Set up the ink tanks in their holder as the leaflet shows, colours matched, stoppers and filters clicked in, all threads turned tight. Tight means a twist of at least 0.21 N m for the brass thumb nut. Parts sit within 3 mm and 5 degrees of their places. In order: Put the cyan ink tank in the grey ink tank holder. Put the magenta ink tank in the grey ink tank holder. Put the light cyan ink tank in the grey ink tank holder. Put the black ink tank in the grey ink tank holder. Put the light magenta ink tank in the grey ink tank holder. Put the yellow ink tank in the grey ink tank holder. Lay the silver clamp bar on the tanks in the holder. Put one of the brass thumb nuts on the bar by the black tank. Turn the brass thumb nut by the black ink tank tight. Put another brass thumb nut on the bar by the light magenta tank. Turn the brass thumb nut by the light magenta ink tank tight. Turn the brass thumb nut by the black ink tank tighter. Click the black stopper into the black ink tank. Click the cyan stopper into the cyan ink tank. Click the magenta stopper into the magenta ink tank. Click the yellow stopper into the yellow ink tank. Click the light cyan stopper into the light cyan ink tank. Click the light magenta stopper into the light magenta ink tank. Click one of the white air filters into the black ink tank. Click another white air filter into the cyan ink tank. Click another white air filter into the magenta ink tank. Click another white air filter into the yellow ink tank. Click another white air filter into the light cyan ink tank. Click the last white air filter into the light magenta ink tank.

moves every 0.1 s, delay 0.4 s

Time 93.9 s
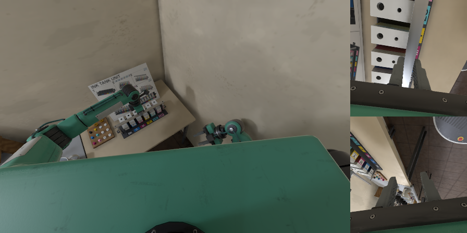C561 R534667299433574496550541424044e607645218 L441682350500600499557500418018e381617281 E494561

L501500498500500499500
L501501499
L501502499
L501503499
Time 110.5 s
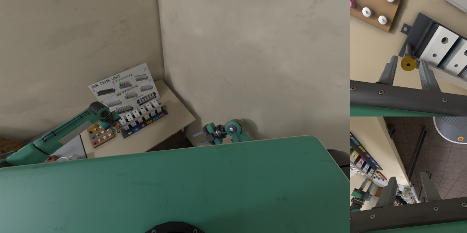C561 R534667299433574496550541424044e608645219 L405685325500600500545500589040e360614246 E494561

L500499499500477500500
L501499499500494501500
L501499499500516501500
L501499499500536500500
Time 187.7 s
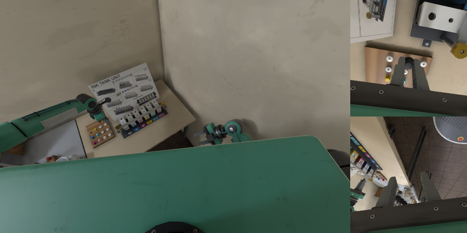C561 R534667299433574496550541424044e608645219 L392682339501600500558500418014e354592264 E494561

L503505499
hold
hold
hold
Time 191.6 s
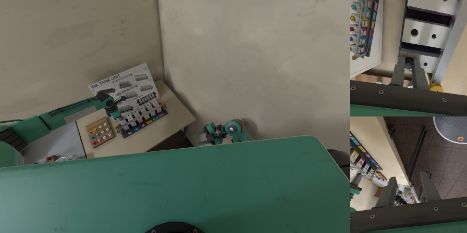C561 R534667299433574496550541424044e608645218 L405688344501600501557500418026e360597271 E494561

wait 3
L500496499
L500487499
L497482497
L488487492
L475496485
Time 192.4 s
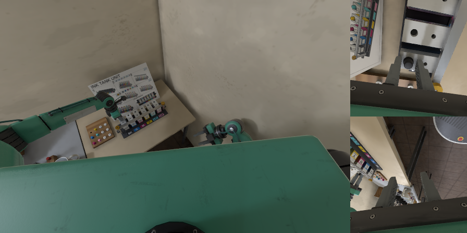C561 R534667299433574496550541424044e608645218 L405687343501600500557500418026e360597271 E494561

L460505477
L450510471
L447512469
L447513469499499500500
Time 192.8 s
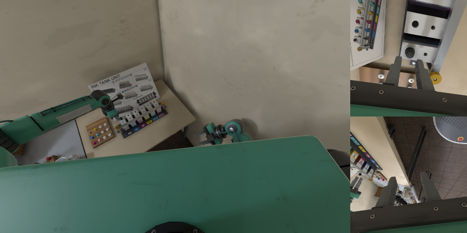C561 R534667299433574496550541424044e607645218 L399683340501600501557500418026e355593266 E494561

L447513470
L448513470e490486477
L452513472
L462514478
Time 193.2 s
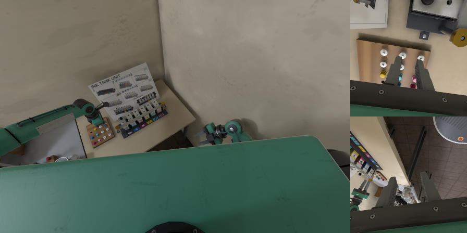C561 R534667299433574496550541424044e608645219 L377688327501600500558500418026e349588252 E494561

L477517485
L491515493
L498507498
hold
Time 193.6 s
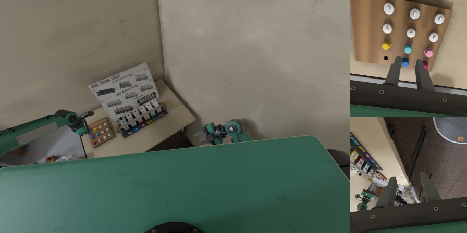C561 R534667299433574496550541424044e608645219 L356694316501600500558500418026e346584243 E494561

hold
hold
L501504499
L501510499
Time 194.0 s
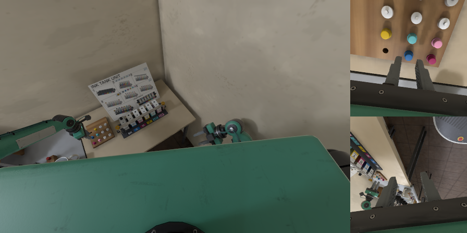C561 R534667299433574496550541424044e608645219 L353699314501600500558500418026e346585243 E494561

L502512500
L501511500
L501509499
L502507499
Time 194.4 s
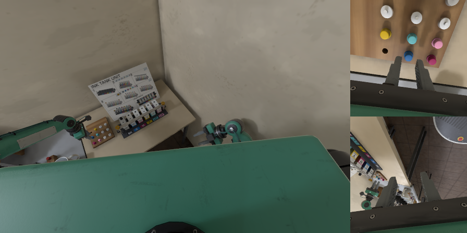C561 R534667299433574496550541424044e608645219 L353701314500600500558500418026e346587244 E494561

L501504499
hold
hold
hold
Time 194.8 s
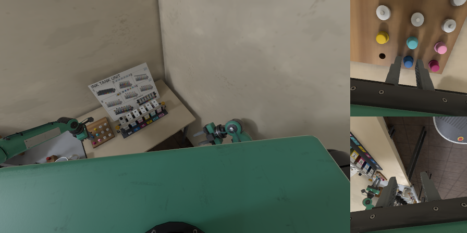C561 R534667299433574496550541424044e608645219 L354706314500600500558500418026e348589245 E494561

L501498499500500500474
hold
hold
hold
L501494500
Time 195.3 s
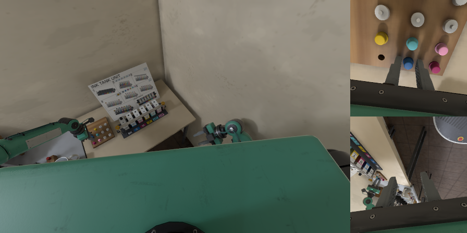C561 R534667299433574496550541424044e608645219 L354706314500600500558500418025e348590246 E494561

L501485500
L507476507
L518472519
L529470530
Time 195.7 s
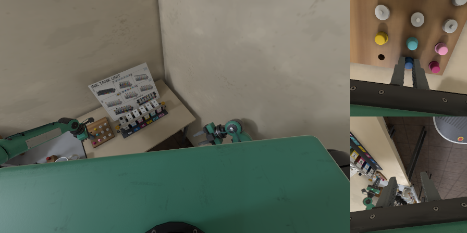C561 R534667299433574496550541424044e608645219 L354705314501600500558500418014e348589245 E494561

L538469536
L543470537e508502527
L546473535e510503530
L550476532e513507532
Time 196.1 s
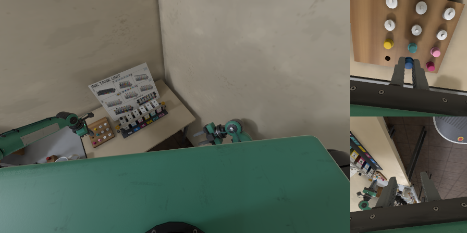C561 R534667300433574496550541424044e608645219 L360694322501600500558500419014e347587248 E494561

L553480529e515509532
L557483526501501500500e518510533
L559488522e520510533
R501500499 L559492518
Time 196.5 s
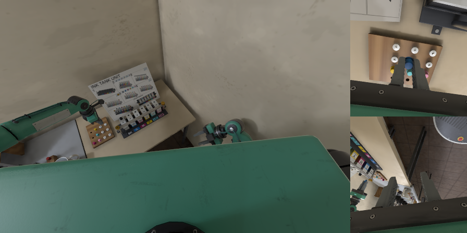C561 R534667299433574496550541424044e608645219 L380683338501600500558499419014e351589259 E494561

L553498513
L540504508
L522512503
L509513500
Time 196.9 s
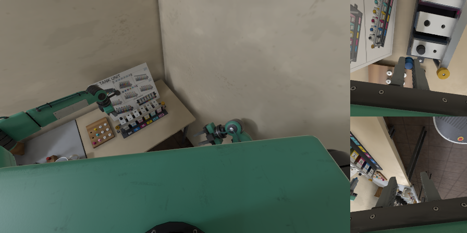C561 R534667299433574496550541424044e608645219 L402678347501600500557500418014e357592270 E494561

hold
L500501499
hold
hold
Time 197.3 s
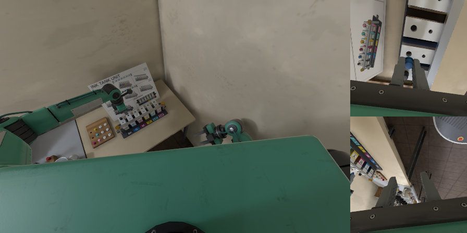C561 R534667299433574496550541424044e608645218 L416682351501600500557499418014e365598279 E494561

L500500499
L500502499
L500504500
L501505500
L501505499
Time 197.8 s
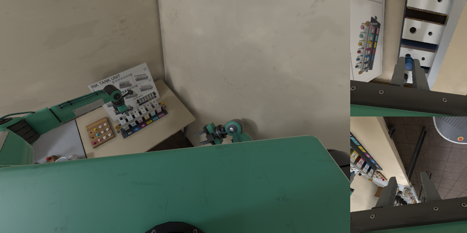C561 R534667299433574496550541424044e608645218 L416683351501600500557499418014e366598280 E494561

L501504499
L501504500
L500505500
L500505499
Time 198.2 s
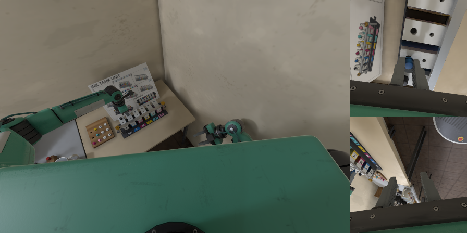C561 R534667299433574496550541424044e608645218 L416685351501600500557499418014e366599280 E494561

L501504499
L501504499
L501506499
L501509499
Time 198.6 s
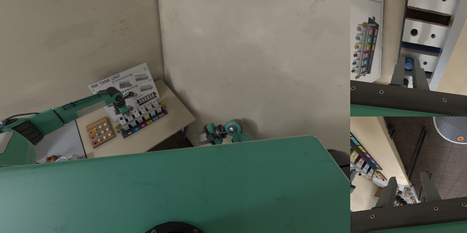C561 R534667299433574496550541424044e608645218 L416688351501600500557499418014e367600280 E494561

L501511499
L501513499
L501515499
L500500500500500500500
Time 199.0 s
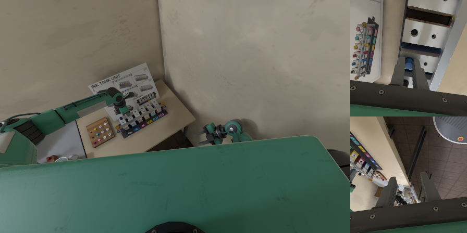C561 R534667300433574496550541424044e607645219 L416688352501600500557500418014e367601281 E494561

hold
R500499500 L501500500
hold
hold
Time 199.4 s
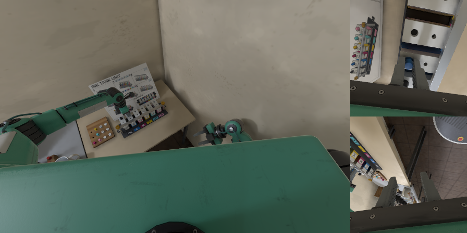C561 R533667300433574496550541424044e607646220 L416688353500600500557500418014e367601282 E494561

hold
L502499500
L502498500
hold
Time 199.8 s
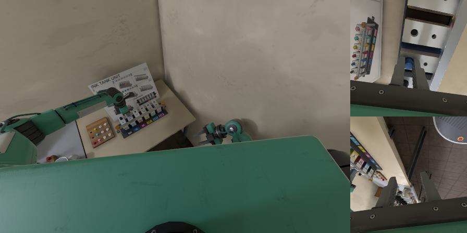C561 R534667300433574496550541424044e608645219 L416688352500600500557500418014e367601281 E494561

hold
L501499499
hold
hold
hold
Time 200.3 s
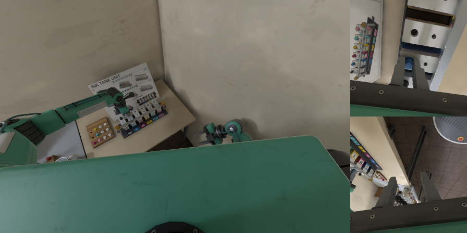C561 R534667299433574496550541424044e608645219 L416688351501600500557500418014e368601280 E494561

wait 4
L500499499500500500512
hold
L501499499
hold
hold
hold
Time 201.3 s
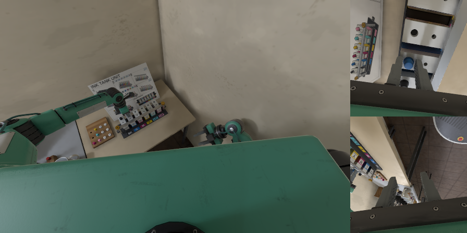C561 R534667299433574496550541424044e608645218 L416688351501600500557500418026e367601280 E494561

hold
L500492499
L500482499
L494476494
L485476487
L472485476
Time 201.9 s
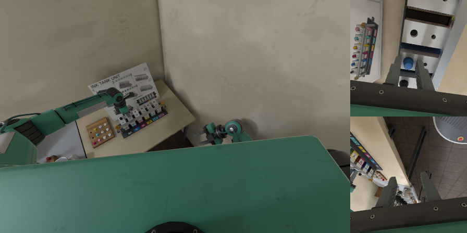C561 R534667299433574496550541424044e608645218 L417688351501600500557500418026e367600280 E494561

L460499466
L453509460
L451511458
L451510458500499499500
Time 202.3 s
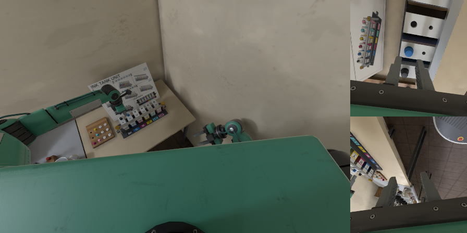C561 R534667299433574496550541424044e607645218 L412678347500600500557500418026e360595273 E494561

L452510459e481479461
L452510459e484477463
L453510458
L456515461
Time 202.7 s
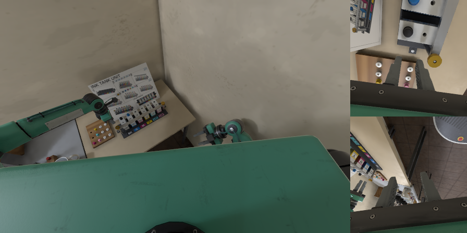C561 R534667299433574496550541424044e608645219 L392682330501600501557500418026e349589254 E494561

L462522467
L474526477
L489524489
L498517496
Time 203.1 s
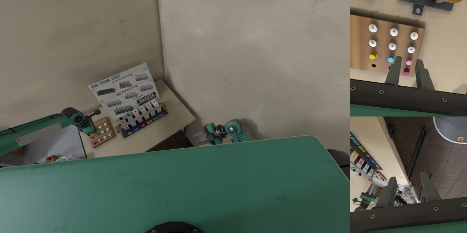C561 R534667299433574496550541424044e608645219 L370687312501600501558500419026e344580239 E494561

hold
hold
L501499499
L501504499
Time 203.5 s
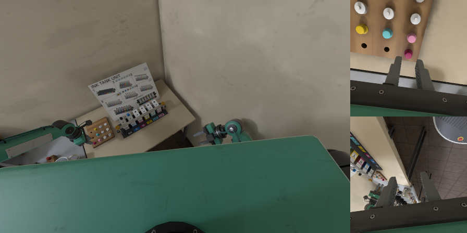C561 R534667300433574496550541424044e608645219 L361698304501600501558500419026e344582237 E494561

L501509500499500500500
L501511500
L501511499
L501510499
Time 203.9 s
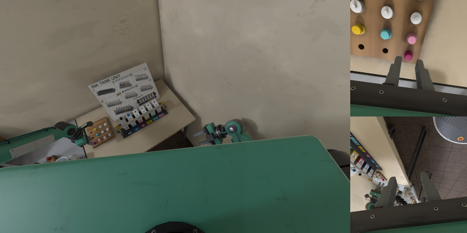C561 R534667300433574496550541424044e608645219 L361699304501600501558500419026e344582238 E494561

L501507499
L501503499
hold
hold
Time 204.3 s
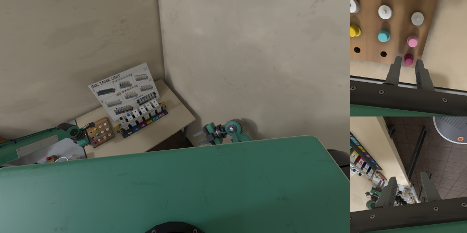C561 R534667299433574496550541424044e608645219 L361704304501600500558499419026e346586239 E494561

L501499499500501500474
hold
hold
hold
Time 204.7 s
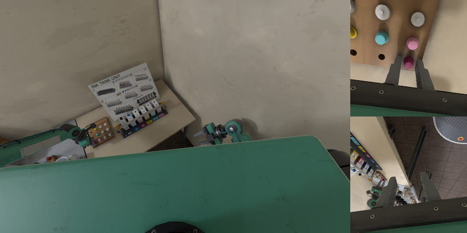C561 R534667299433574496550541424044e608645219 L361706304501600500558499419026e346586240 E494561

L501497500
L501488500
L502476500
L508460505
